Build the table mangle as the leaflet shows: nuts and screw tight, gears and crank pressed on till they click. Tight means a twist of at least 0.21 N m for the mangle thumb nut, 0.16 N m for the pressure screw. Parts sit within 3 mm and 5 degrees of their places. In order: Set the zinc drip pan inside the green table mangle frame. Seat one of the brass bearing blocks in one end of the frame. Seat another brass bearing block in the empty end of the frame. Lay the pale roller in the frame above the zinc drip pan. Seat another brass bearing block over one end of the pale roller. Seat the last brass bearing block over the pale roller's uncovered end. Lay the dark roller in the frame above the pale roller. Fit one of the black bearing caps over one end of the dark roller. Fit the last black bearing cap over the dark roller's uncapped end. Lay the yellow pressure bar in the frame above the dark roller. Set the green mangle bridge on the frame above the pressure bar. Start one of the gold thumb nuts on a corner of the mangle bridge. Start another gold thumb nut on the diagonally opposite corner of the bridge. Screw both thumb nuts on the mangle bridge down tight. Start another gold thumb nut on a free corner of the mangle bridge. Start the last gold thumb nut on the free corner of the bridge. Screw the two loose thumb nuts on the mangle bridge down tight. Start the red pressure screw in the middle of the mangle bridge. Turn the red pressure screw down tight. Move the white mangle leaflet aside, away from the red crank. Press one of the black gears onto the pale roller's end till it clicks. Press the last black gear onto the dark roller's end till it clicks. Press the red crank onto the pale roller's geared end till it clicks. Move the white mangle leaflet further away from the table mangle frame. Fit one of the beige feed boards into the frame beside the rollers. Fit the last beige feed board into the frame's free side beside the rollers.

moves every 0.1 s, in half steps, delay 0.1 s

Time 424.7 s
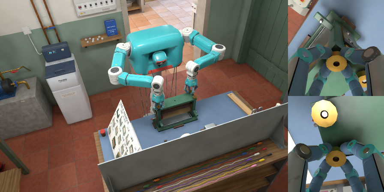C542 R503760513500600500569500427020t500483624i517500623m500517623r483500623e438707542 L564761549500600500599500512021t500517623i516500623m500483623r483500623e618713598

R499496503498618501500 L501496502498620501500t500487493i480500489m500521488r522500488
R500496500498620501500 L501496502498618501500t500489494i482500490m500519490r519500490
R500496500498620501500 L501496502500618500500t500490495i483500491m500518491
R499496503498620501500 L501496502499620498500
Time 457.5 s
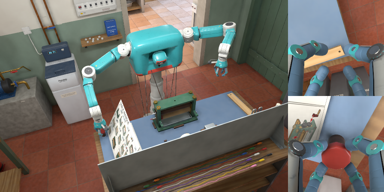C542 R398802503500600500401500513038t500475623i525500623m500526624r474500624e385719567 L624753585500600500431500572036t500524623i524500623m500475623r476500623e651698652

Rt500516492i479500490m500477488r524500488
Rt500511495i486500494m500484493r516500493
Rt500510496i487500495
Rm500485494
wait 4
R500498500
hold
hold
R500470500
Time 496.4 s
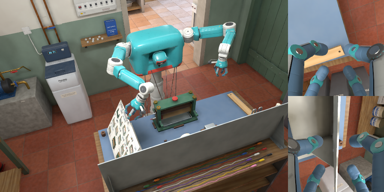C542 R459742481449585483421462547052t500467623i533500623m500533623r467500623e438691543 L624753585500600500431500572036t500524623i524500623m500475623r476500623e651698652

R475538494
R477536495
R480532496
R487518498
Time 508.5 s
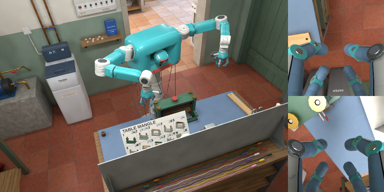C542 R490746510500600500416500447037t500475623i525500623m500525623r475500623e423686534 L634753617500600500415500553036t500524623i524500623m500475623r476500623e643698689

B498513580
R501498502500498500500 B498516583
B499518586
R502498499 B500520588
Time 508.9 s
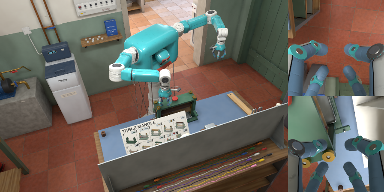C542 R518746510500600500430500429037t500475623i525500623m500525623r475500623e448686519 L635753646500600500406500533036t500524623i524500623m500475623r476500623e629698718

L501498502 B501522587
B502525581
R498498501 B502527574
B501530564
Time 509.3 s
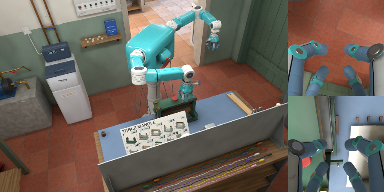C542 R554746517500600500452500413037t500475623i525500623m500525623r475500623e484686508 L630753680500600500400500506036t500524623i524500623m500475623r476500623e605698748

L501498497 B500532559
B500534562
B500536559
B500538549
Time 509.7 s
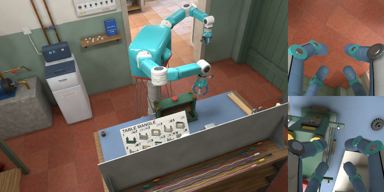C542 R578746528500600500470500405037t500475623i525500623m500525623r475500623e512686505 L621752703500600500401500487036t500524623i524500623m500475623r476500623e583698764

B499540537
R497498497 B499542530
R495496498500502500500 B498543528
R497496503 L499498503 B498544520
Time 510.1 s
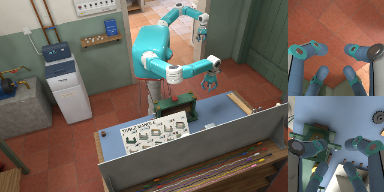C542 R595746538500600500482500402037t500475623i525500623m500525623r475500623e531686506 L614753717500600500404500474036t500524623i524500623m500475623r476500623e567698773

B498545511
hold
hold
R496496499
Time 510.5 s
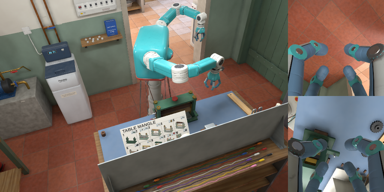C542 R599746541499600500486500401037t500475623i525500623m500525623r475500623e537686507 L612753721500600500405500470036t500524623i524500623m500475623r476500623e563698775

hold
hold
R498498501
hold
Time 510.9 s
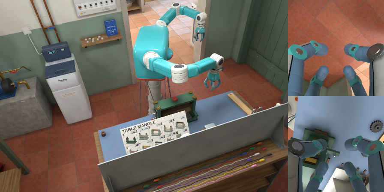C542 R599746541500600500486500401037t500475623i525500623m500525623r475500623e537686507 L612753721500600500405500470036t500524623i524500623m500475623r476500623e563698775

hold
hold
R495512480500508500500 B500500500
R489530457500516500500
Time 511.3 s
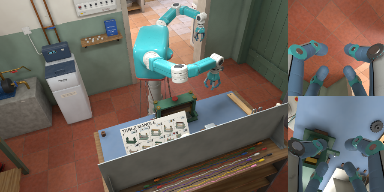C542 R599746541500600500486500401037t500475623i525500623m500525623r475500623e537686507 L612753721500600500405500470036t500524623i524500623m500475623r476500623e563698775

R483548434500522500500
R484560425500528500500 L495498504500498500500
R479562421499530498500 L490496508
R476566413499532498500
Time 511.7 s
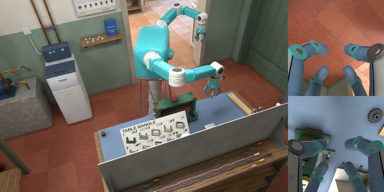C542 R597756528499600500470500405037t500475623i525500623m500525623r475500623e531690503 L612753720499600500405500470036t500524623i524500623m500475623r476500623e563698775

R476568407500534500500 L501498497500502500500
R476568407500534500500 L503498497
R477568411500534500500 L501498497
R475566409499534498500e487522492
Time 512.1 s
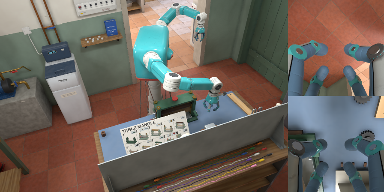C542 R591771509499600500448500415037t500475623i525500623m500525623r475500623e525695499 L612753721500600500405500470036t500524623i524500623m500475623r476500623e563698775

R476564413499532498500e494518496
R480560420500530500500
R485548438500524500500 L500498500
R489534455500516500500 L500498500
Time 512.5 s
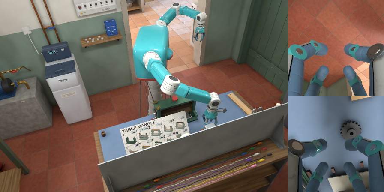C542 R587784492500600500431500428037t500475623i525500623m500525623r475500623e523700498 L611753721500600500405500470036t500524623i524500623m500475623r476500623e563698775

R492516477499508498500
hold
R498496501500500500500
hold
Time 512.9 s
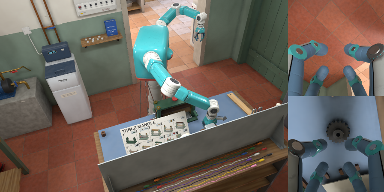C542 R585790484500600500423500436037t500475623i525500623m500525623r475500623e523703498 L612753721500600500405500470036t500524623i524500623m500475623r476500623e563698775

hold
hold
hold
hold
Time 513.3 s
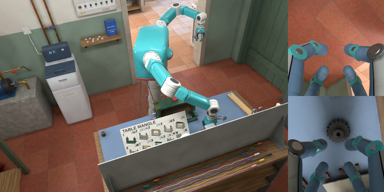C542 R585790484500600500424500436037t500475623i525500623m500525623r475500623e523703498 L612753721500600500405500470036t500524623i524500623m500475623r476500623e563698775

R501498502
hold
hold
hold
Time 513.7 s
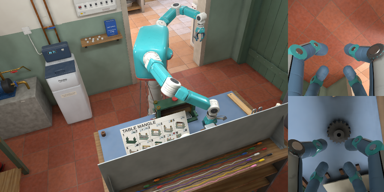C542 R585790484500600500424500435037t500475623i525500623m500525623r475500623e524703498 L612753721500600500405500470036t500524623i524500623m500475623r476500623e563698775

R499522496
R502550495
R502562495
R502560495
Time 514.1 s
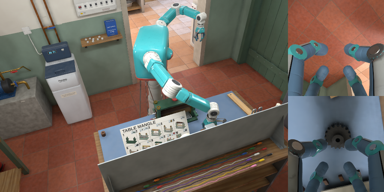C542 R586797483500600500424500435037t500475623i525500623m500525623r475500623e526706498 L612753721500600500405500470036t500524623i524500623m500475623r476500623e563698775

R499552498
R498542501
R498522501
hold
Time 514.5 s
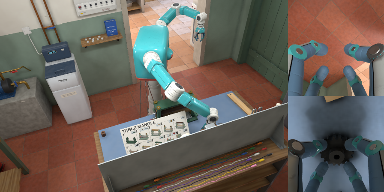C542 R586808483500600500424500435037t500475623i525500623m500525623r475500623e529714500 L612753721500600500405500470036t500524623i524500623m500475623r476500623e563698775

hold
Rt500504500i495500500m500496500r504500500
Rt500512500i488500500m500488500r512500500
Rt500512500i492500500r512500500
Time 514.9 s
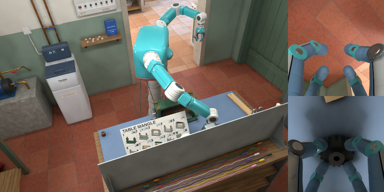C542 R586808482500600500424500435034t500476623i525500624m500524623r476500623e529714500 L612753721500600500405500470036t500524623i524500623m500475623r476500623e563698775

R498498501t500504499i497500498m500497499r504500499
Rt500501497i491500494m500495496r507500495
Rt500505494i482500489m500487491r515500490
Rt500507495i481500490
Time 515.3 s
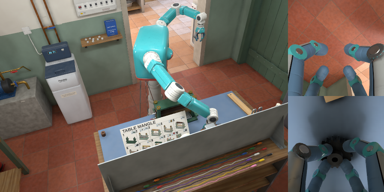C542 R586809482500600500424500435019t500484622i522500623m500517622r481500623e529714500 L612753721500600500405500470036t500524623i524500623m500475623r476500623e563698775

Ri480500490m500487492r516500491
Rm500488493
Ri479500489
Rt500506497r516500492
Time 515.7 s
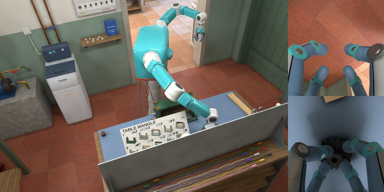C542 R586809482500600500424500435016t500486620i521500623m500515620r482500621e529714500 L612753721500600500405500470036t500524623i524500623m500475623r476500623e563698775

R500492500500502500500i478500489m500487493r517500492
R499470503500504500500i478500488r517500491
R496442508500512500500t500507497i477500488
R488418527499536498500t500507496i477500487m500486492r518500490
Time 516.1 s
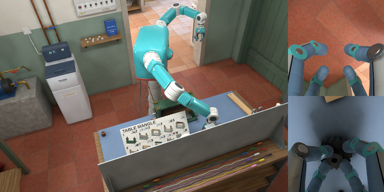C542 R586805483500600500422500437016t500486620i521500623m500515620r482500621e529713500 L612753721500600500405500470036t500524623i524500623m500475623r476500623e563698775

R481404549498562501500t500508495i476500486m500485491r519500489
R477400561498576501500i475500486r519500490
R478400565498584501500
R477400567498586501500t500508496
